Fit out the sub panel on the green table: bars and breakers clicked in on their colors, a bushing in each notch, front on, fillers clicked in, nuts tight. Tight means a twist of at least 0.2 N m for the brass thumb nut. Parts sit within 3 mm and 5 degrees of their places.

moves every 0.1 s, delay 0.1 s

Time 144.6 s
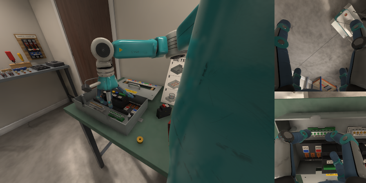C530 R472560331500600500476500597057t500468623i521500623m500538623r403500608e539504353 L383479230501600500550500587126t500573623i573500623m500427623r427500623e396447164 E440530

B437498505
B434498504
B431498503
B430498502
B430498501
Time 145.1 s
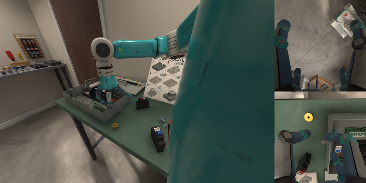C530 R472560331500600500476500597057t500468623i521500623m500538623r403500608e541504352 L383479230501600500550500587126t500573623i573500623m500427623r427500623e399447162 E440530

B432499499
B435499498
B440499498
B446499498
B451499498
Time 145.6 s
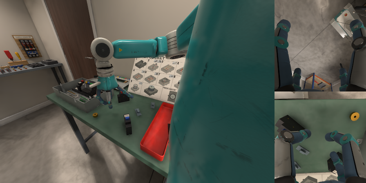C530 R471560331500600500476500597057t500468623i521500623m500538623r403500608e540504352 L383479230501600500550500587126t500573623i573500623m500427623r427500623e398447163 E440530

B459499498
B468499498
B477499498
B487499498
hold
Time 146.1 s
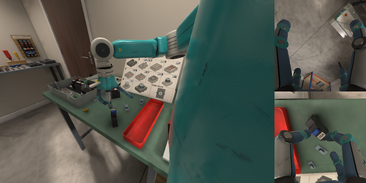C530 R471560331499600500476499597057t500468623i521500623m500538623r403500608e540504353 L383479230501600500550500587126t500573623i573500623m500427623r427500623e398447163 E440530

hold
hold
hold
hold
hold
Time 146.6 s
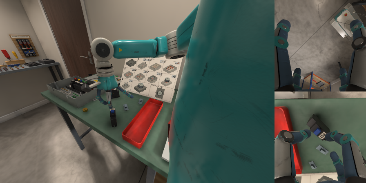C530 R471560331500600500476500597057t500468623i521500623m500538623r403500608e540504352 L383479230501600500550500587126t500573623i573500623m500427623r427500623e398447163 E440530

hold
hold
hold
hold
R502504501500499500500t500492500i519500500m500502500r538500516 B500500500
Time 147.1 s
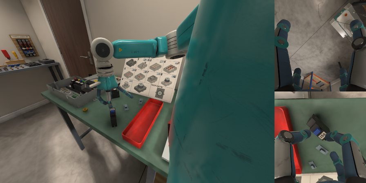C530 R471560331500600500476500597057t500468623i521500623m500538623r403500608e541504352 L383479230501600500550500587126t500573623i573500623m500427623r427500623e398447163 E440530

R502509502r557500515
R502507501500499500500t500493500
hold
R501498500
hold
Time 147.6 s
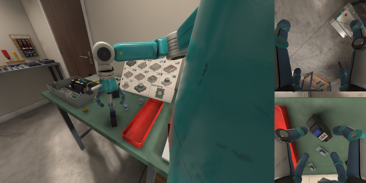C530 R472563332500600500474500597066t500461623i540500623m500540623r458500623e541505352 L383479230501600500550500587126t500573623i573500623m500427623r427500623e398447163 E440530

hold
hold
R500507501
R499516502
R499519501
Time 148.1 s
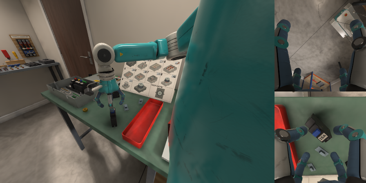C530 R472566333500600500474500597066t500460623i540500623m500540623r460500623e541507351 L383479230501600500550500587126t500573623i573500623m500427623r427500623e398447163 E440530

R500518500
R500516499
R501513499
R501508499
R501502500
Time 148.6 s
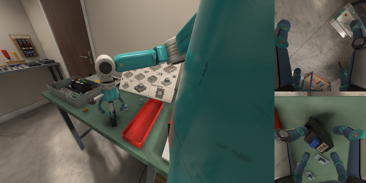C530 R472575333500600500474500597066t500460623i540500623m500540623r460500623e541510349 L383479230501600500550500587126t500573623i573500623m500427623r427500623e398447163 E440530

hold
hold
hold
hold
Rt500505500i495500500m500495500r505500500
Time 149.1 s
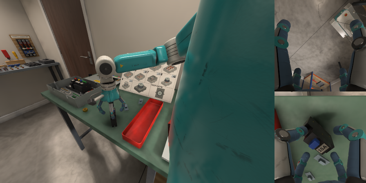C530 R472575333500600500474500597066t500460623i540500623m500540623r460500623e541510349 L383479230501600500550500587126t500573623i573500623m500427623r427500623e398447163 E440530

hold
Ri495500500m500495500
Rt500505500i495500500m500494500r505500500
Rt500499500i495500500m500494500r505500500
Rt500499500i495500500m500494500
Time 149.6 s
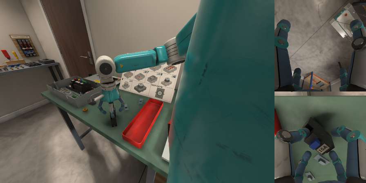C530 R472575333500600500474500597053t500466623i534500623m500533624r466500623e541510349 L383479230501600500550500587126t500573623i573500623m500427623r427500623e398447163 E440530

Ri495500500m500494500r505500500
Ri495500500m500494500r505500500
Ri495500500m500494500
Ri495500500m500494500r505500500
Ri495500500m500494500r505500500
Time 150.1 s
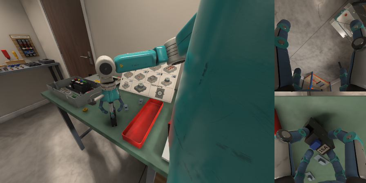C530 R471575333500600500474500597048t500464623i527500623m500525624r472500623e541510349 L383479230501600500550500587126t500573623i573500623m500427623r427500623e398447163 E440530

Ri494500500m500500499
Ri494500500r505500500
Ri494500500r505500500
Ri494500500m500501500
Ri494500500r505500500
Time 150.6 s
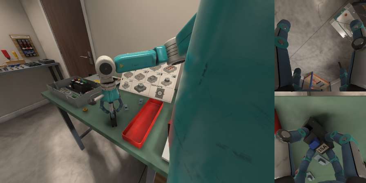C530 R472575333500600500474500597048t500464623i519500624m500525623r479500623e541510349 L383479230501600500550500587126t500573623i573500623m500427623r427500623e398447163 E440530

Ri494500499r505500500
Ri494500499r505500500
Ri498500499m500499500r501500500
Rt500519494i475500485m500475488r524500486
Rt500535483i459500461m500457467r541500463
Rt500543471i454500441m500452449r546500443
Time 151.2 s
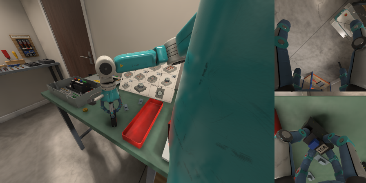C530 R472575333500600500474500597042t500467623i515500623m500522622r483500623e541510349 L383479230501600500550500587126t500573623i573500623m500427623r427500623e398447163 E440530

R501491499i455500442m500454451r545500445
R501477499t500541472i455500444m500454452r545500447
R500462500
R501450500t500540473
R501448500
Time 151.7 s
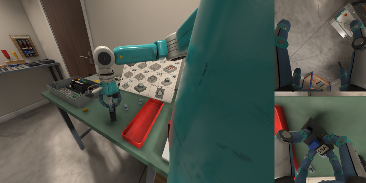C530 R471561333500600500474500597040t500468622i514500622m500522621r484500622e541503353 L383479230501600500550500587126t500573623i573500623m500427623r427500623e399447163 E440530

R501454499e498483507
R501468499
R501484499
R501495500
hold
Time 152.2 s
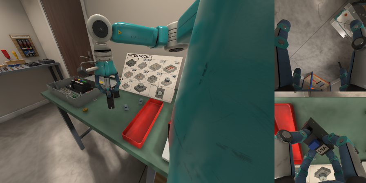C530 R472547333500600500474500597040t500468622i514500622m500522621r484500622e540498355 L383479230501600500550500587126t500573623i573500623m500427623r427500623e399447163 E440530

hold
hold
hold
R501499499
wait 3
B503500501
B514500503
B528500506
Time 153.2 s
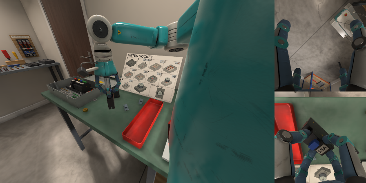C530 R471547333499600500474499597040t500468622i514500622m500522621r484500622e539498355 L383479230500600500550500587126t500573623i573500623m500427623r427500623e397447163 E440530

B540500509
B550501513
B557501516
B560502514
Rm500454453r545500449 B558502511
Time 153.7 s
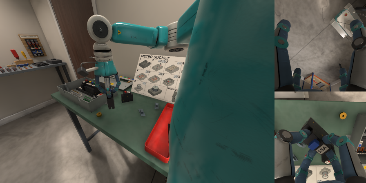C530 R472547333500600500474500597040t500468622i514500622m500522621r484500622e541498355 L383479230501600500550500587126t500573623i573500623m500427623r427500623e399447163 E440530

B553503507
B543503503
B530503498
B516504493
B510504491
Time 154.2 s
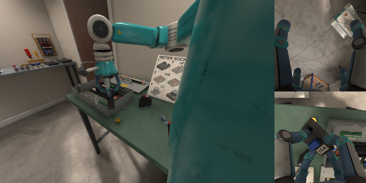C530 R472547332500600500474500597040t500468622i514500622m500522621r484500622e541498354 L383480230501600500550500587126t500573623i573500623m500427623r427500623e399446162 E440530

B517503492
B530503490
B542502484
B551501479
R500499501 B557500474
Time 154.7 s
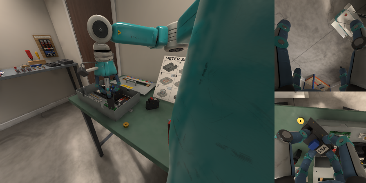C530 R472547332500600500474500597040t500468622i514500622m500522621r484500622e541498354 L383480230501600500550500587126t500573623i573500623m500427623r427500623e399447162 E440530

L504497499 B559499474
B557498478
B550497481
L501499499 B540497485
B528496493
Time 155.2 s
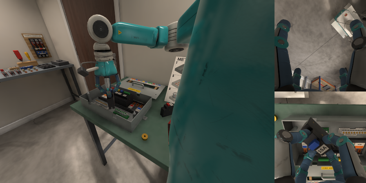C530 R472547332500600500474500597040t500468622i514500622m500522621r484500622e542498353 L383480230501600499550500587126t500573623i573500623m500427623r427500623e402446160 E440530

B514495501
hold
hold
hold
hold
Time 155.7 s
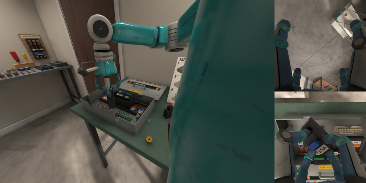C530 R472547333500600500474500597040t500468622i514500622m500522621r484500622e540498355 L383479230501600500550500587126t500573623i573500623m500427623r427500623e398447163 E440530

hold
hold
hold
hold
hold
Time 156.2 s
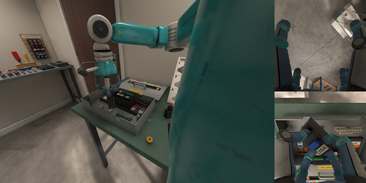C530 R472547333500600500474500597040t500468622i514500622m500522621r484500622e540498355 L383479230501600500550500587126t500573623i573500623m500427623r427500623e398447163 E440530

R499499504500512500500 B500500500
R498498509500526500500
R497498514500539500500t500541472r545500450
R495498517500548500500
R494499519499553500500
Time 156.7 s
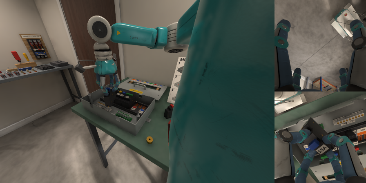C530 R470547338500600501527499596040t500468622i514500622m500522621r484500622e540499354 L383479230501600500550500587126t500573623i573500623m500427623r427500623e398447163 E440530

R494498519499554500500
R495498519500554500500e496509496
R494498519500554500500e495509496
R494499518500554500500e494509496
R494498519500554500500e494505497
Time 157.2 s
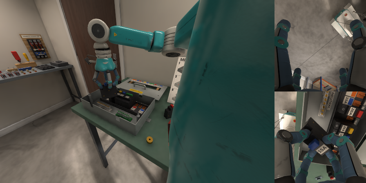C530 R466547349500600500596500529040t500468622i514500622m500522621r484500622e538503352 L383479230501600500550500587126t500573623i573500623m500427623r427500623e398447163 E440530

R494498519500554500500e494496501
R494498519500554500500
R495498519500554500500
R494498519500554500500
R494498519500554500500
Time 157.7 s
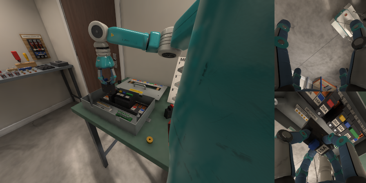C530 R463547359501600500576499434040t500468622i514500622m500522621r484500622e534503352 L383479230501600500550500587126t500573623i573500623m500427623r427500623e399447163 E440530

R495498519500553500500
R495498518500553500500
R494498519500554500500e488507494
R494498518500552500500
R495498516500548500500
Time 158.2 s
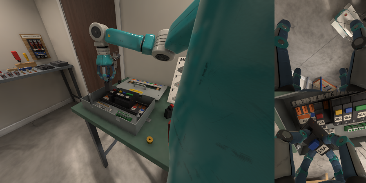C530 R460547370501600499487500401040t500468622i514500622m500522621r484500622e528506349 L383479230501600500550500587126t500573623i573500623m500427623r427500623e399447163 E440530

R497498512500536500500
R499499507500523500500
R500498504501512500500
hold
hold
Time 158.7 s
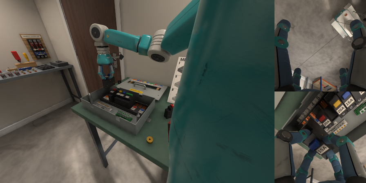C530 R458547374501600500449500414040t500468622i514500622m500522621r484500622e525506349 L383479230501600500550500587126t500573623i573500623m500427623r427500623e399447163 E440530

hold
hold
hold
hold
hold
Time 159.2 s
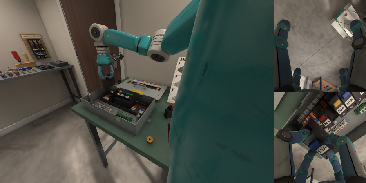C530 R458547374500600500450500413040t500468622i514500622m500522621r484500622e525506349 L383479230501600500550500587126t500573623i573500623m500427623r427500623e399447163 E440530

Rt500541471i471501477r526501482
Ri504500498r495500497
Ri526500506r489500498
Ri527500506r489500498
Rt500540472i527500505r487500500
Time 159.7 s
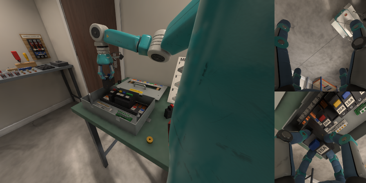C530 R458547374500600500450500413040t500468621i524500625m500522621r478500620e525506349 L383479230501600500550500587126t500573623i573500623m500427623r427500623e399447163 E440530

Ri528500500r498500502
Ri528500497m500453452r503500502
Ri528500495r506500502
Ri527500491
Ri526500488r503500500
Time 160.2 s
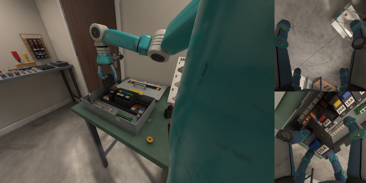C530 R458547374500600500450500413040t500469621i569500624m500522621r475500622e525506349 L383479230501600500550500587126t500573623i573500623m500427623r427500623e399447163 E440530

Ri525500486
hold
R501499500
R501508502499500500500
R500520503
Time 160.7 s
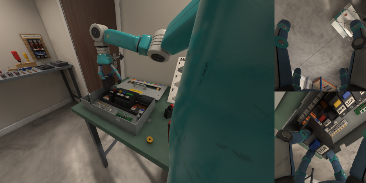C530 R458548374500600500450500413040t500469621i593500610m500522621r477500622e525506349 L383479230501600500550500587126t500573623i573500623m500427623r427500623e399447163 E440530

R500530502
R500533500
R501529500
R501520499500500500500
R501510499
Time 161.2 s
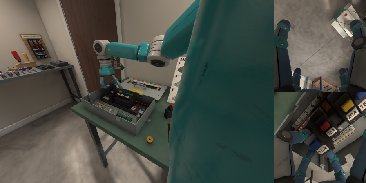C530 R458564375501600499450500413040t500469621i593500610m500522621r477500622e524511346 L383479230501600500550500587126t500573623i573500623m500427623r427500623e399447163 E440530

hold
hold
hold
R502502499
R503507499
R502510499501500499500
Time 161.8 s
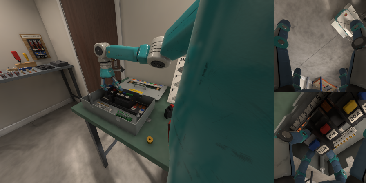C530 R458566375501600499450500413040t500469621i593500610m500522621r477500622e524512345 L383479230501600500550500587126t500573623i573500623m500427623r427500623e399447163 E440530

R501509499
R500509499
R501510499
R501511499
R502515499
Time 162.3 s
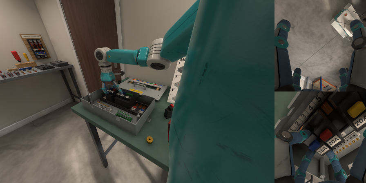C530 R458571375501600500450501413040t500469621i594500610m500522621r477500622e523513344 L383479230501600500550500587126t500573623i573500623m500427623r427500623e398447163 E440530

R502515500i503500498
R502513500i503500498
R502507500i504500497
R502501500i501500499
R502497500i499500501
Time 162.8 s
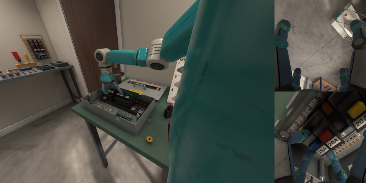C530 R458571375502600500450501413040t500468620i598500607m500521620r477500622e522513345 L383479230501600500550500587126t500573623i573500623m500427623r427500623e398447163 E440530

R502494500e501502499
R502493500
hold
hold
Rt500528486i499500500m500461469
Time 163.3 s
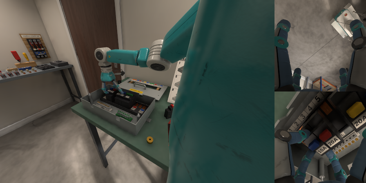C530 R459571374502600499450500413040t500468620i597500607m500522621r477500622e524514343 L383479230501600499550500587126t500573623i573500623m500427623r427500623e399446163 E440530

Rt500496500m500488492
Rt500495500m500510497
Rt500495500m500511497
Rt500499499m500511496
Rt500501500m500513500r501500500
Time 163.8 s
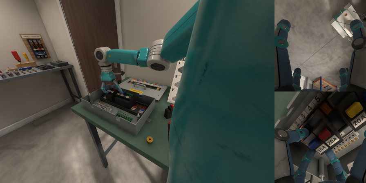C530 R459570375502600500450501413052t500463620i595500609m500528618r477500622e523513344 L383479230501600500550500587126t500573623i573500623m500427623r427500623e399447163 E440530

R500499500t500500502i503500498m500504504r501500501
Rt500499502m500499504
Rt500498502i503500498m500496504r501500501
Rt500498501i501500499
hold
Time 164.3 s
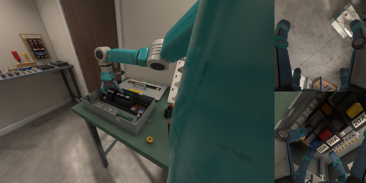C530 R459570375502600500450501413058t500462622i598500607m500533622r478500623e523513344 L383479230501600500550500587126t500573623i573500623m500427623r427500623e399447163 E440530

Rt500499501m500499501
R501496499
R501486499
R505475500500500501500
R521476500500498502500
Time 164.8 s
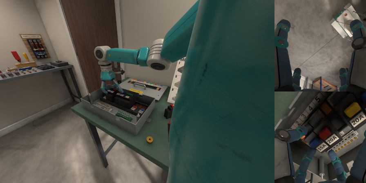C530 R459566374502600500450501413058t500460623i597500607m500532623r478500623e525512345 L383479230501600500550500587126t500573623i573500623m500427623r427500623e399447163 E440530

R539484499501497503500
R550492498502496504500
R552496498502495505500
R550498498502495505500
R548499498501496504500e553498494
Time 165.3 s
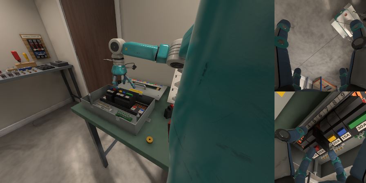C530 R480560374494600503456500410058t500460623i597500607m500532623r478500623e554512348 L383479230501600500550500587126t500573623i573500623m500427623r427500623e398447163 E440530

R539499498501496503500
R527499499501497502500
R514499500
hold
hold
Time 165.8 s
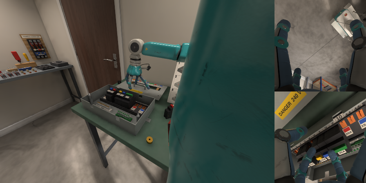C530 R495560374490599504461500408058t500460623i597500607m500532623r478500623e568511345 L383479230501600500550500587126t500573623i573500623m500427623r427500623e398447163 E440530

hold
hold
hold
B498500500
B493500500
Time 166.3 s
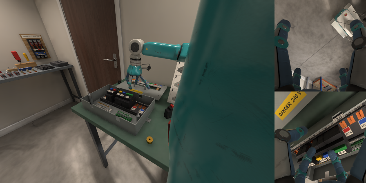C530 R495561374490599504461500408058t500460623i597500607m500532623r478500623e568511345 L383479230501600500550500587126t500573623i573500623m500427623r427500623e398447163 E440530

R501498499 B485500500
B477500500
B469500500
B461500499
B454500499
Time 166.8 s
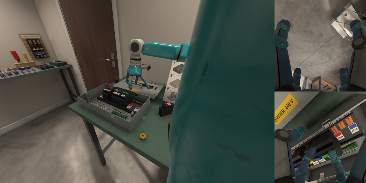C530 R495561373490599504461500408058t500460623i597500607m500532623r478500623e570511344 L383479230501600500550500587126t500573623i573500623m500427623r427500623e401447161 E440530

B448500499
B443500499
B438500499
B434500498
B430500498
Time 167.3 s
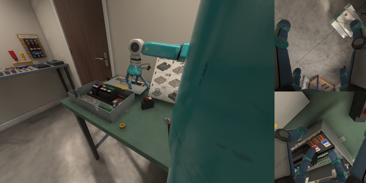C530 R495561374490599504461500408058t500460623i597500607m500532623r478500623e571511343 L383480230501600500550500587126t500573623i573500623m500427623r427500623e402447161 E440530

B429500498
B428501498
B429501498
B430500499
B432500500
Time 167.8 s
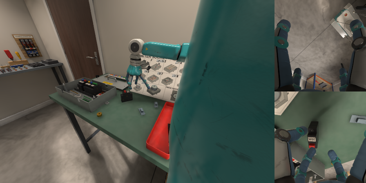C530 R495560374490599504461500408058t500460623i597500607m500532623r478500623e571511344 L383479230501600500550500587126t500573623i573500623m500427623r427500623e402447161 E440530

B434500500
B439500500
B444500499
B449500499
B456500499
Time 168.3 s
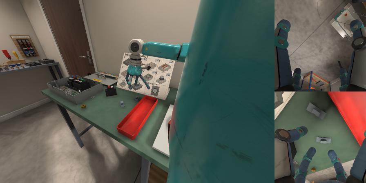C530 R495560374490599504461500408058t500460623i597500607m500532623r478500623e570511344 L383479230501600500550500587126t500573623i573500623m500427623r427500623e401447162 E440530

B463500499
B471500499
B478500499
B487500499
hold
